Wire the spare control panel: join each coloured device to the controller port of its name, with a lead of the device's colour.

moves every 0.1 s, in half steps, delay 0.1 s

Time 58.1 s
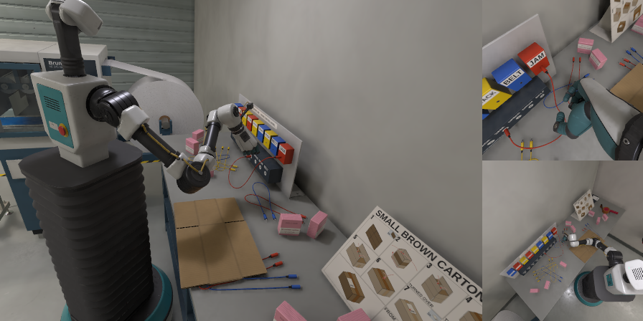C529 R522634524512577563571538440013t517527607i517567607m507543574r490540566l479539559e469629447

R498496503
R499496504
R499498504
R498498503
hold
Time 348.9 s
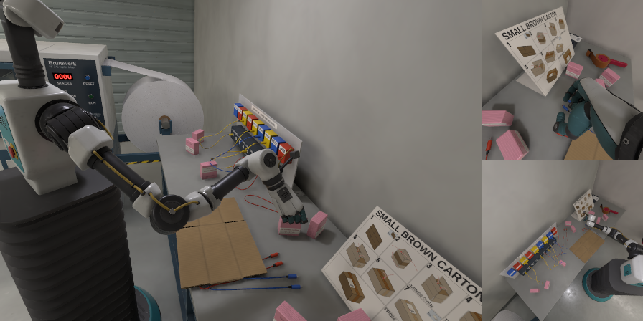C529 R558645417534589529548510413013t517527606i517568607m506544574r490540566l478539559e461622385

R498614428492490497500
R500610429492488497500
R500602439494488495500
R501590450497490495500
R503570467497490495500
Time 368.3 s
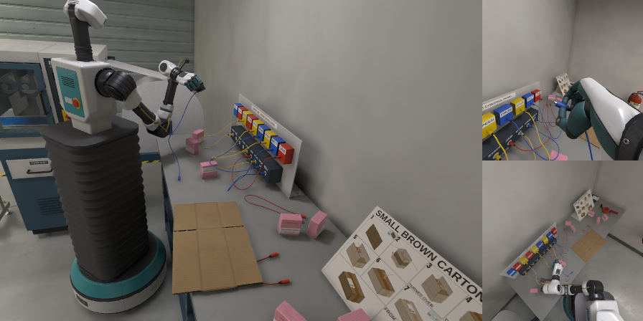C529 R461588577571570494541452422000t518537605i519557607m507544564r490541558l480539554e401640580

R534578577518486509500
R535580576520486510500
R533580574520486513500
R530580572520486516500
R526582571524486519500
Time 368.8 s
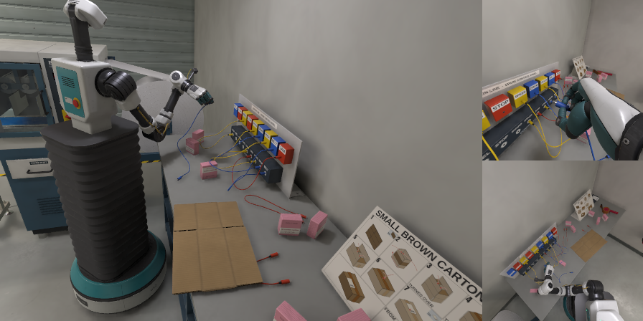C529 R470610598563576513554470421000t518537605i519557607m507544564r490541558l480539554e397645576

R522582573524486521500
R517580579526486525500
R510574584529486528500
R504566589534488532500
R498562593536490536500
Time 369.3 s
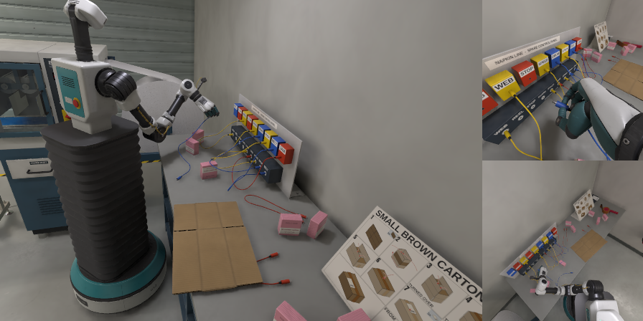C529 R474632619543582538566501425000t518537605i519557607m507544564r490541558l480539554e397645575

R498568587538492540500
R503578574535494540500
R526586548533498539500
R551592525531502535500
R570594511530508533500
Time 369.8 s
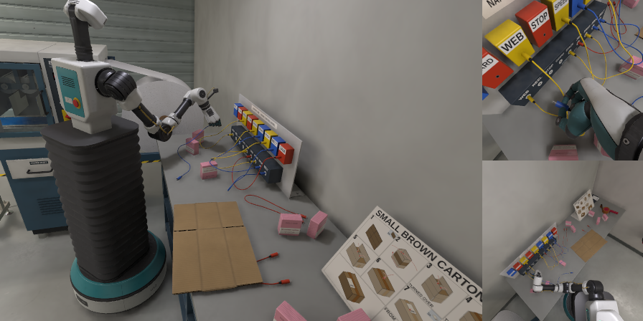C529 R477652639514576564561544434000t518537605i519557607m507544564r490541558l480539554e404643575

R572588508530512533500
R564580515533522533500
R551568522533530533500
R531548522529534531500
R517526514523534526500
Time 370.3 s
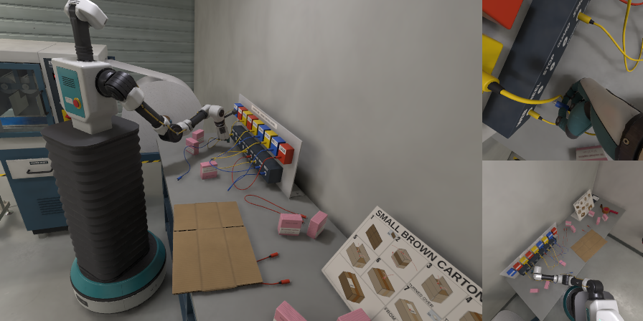C529 R492674644506559580531575442000t518537605i519557607m507544564r490541558l480539554e420640566

R505512507516528518500
R502504504511520511500
R499500502505510507500
hold
hold
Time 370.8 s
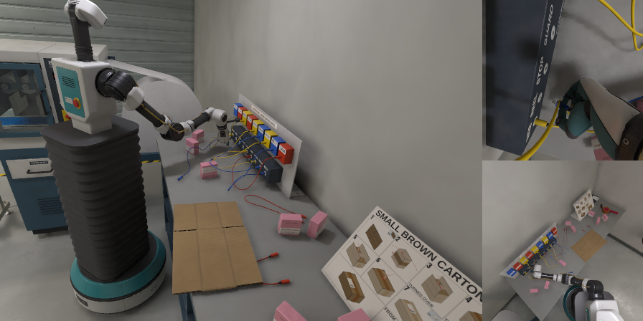C529 R494677646514551585510584447000t518537605i519557607m507544564r490541558l480539554e422638566

R498496499
hold
R500494497
hold
hold
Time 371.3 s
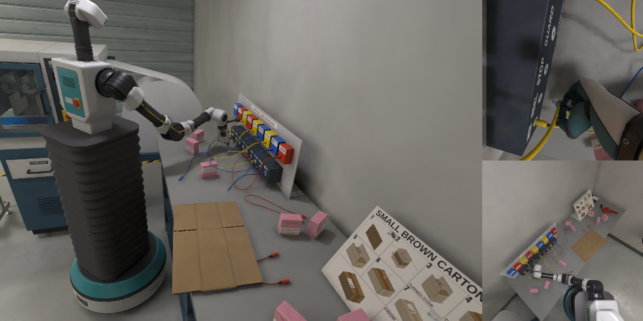C529 R495677645514551585511584447000t518537605i519557607m507544564r490541558l480539554e423638566

R498496499
hold
hold
hold
hold
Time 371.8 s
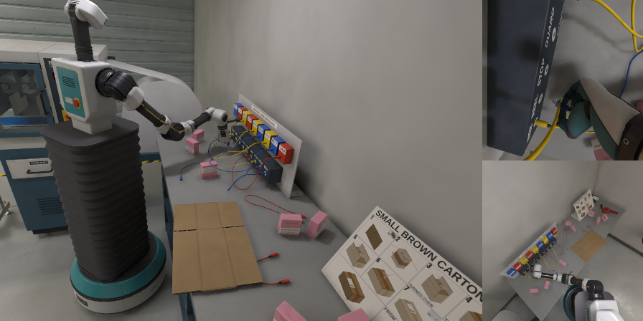C529 R495677645514551585511584447000t518537605i519557607m507544564r490541558l480539554e423638566

R506496502502498497500
R515496504504492495500
R519498505503490492500
R519498505503490492500
R515498504
R510494503
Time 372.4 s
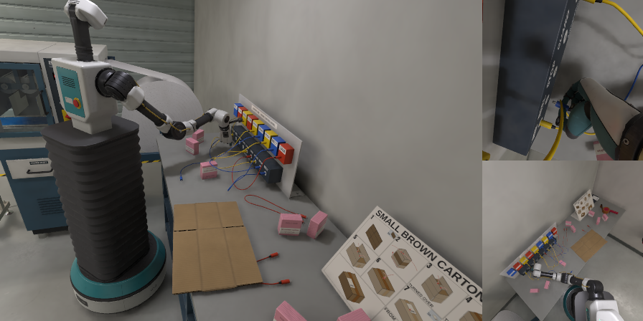C529 R498677647511549587517585450000t518537605i519557607m507544564r490541558l480539554e425636567

R508494503
R506496502500500500500
R507494501
R507492501
R509490502
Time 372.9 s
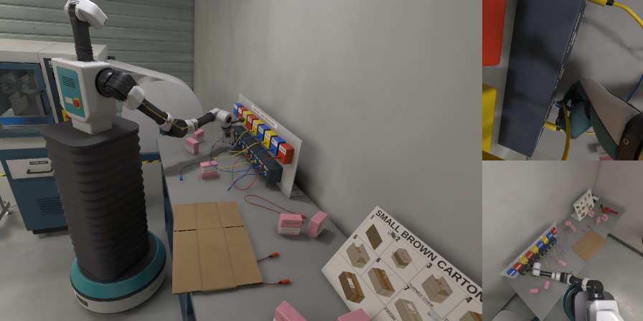C529 R501677648511548587518585450000t517537605i519557607m507544564r490541558l480539554e427634569

R513488503
R515488504
R519488505
R518488506
R521486506
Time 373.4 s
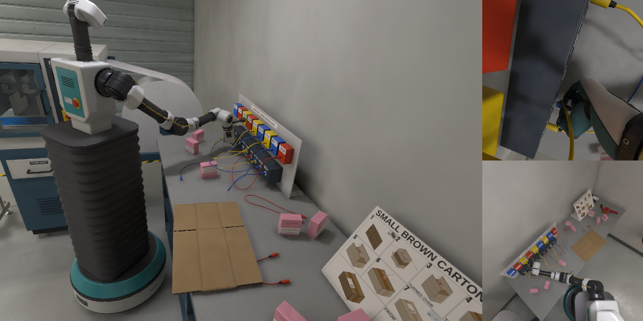C529 R502677648510549587517585450000t516537605i518558607m507544564r490541558l480539554e428632570

R519486508
hold
hold
R505490504
R499490502
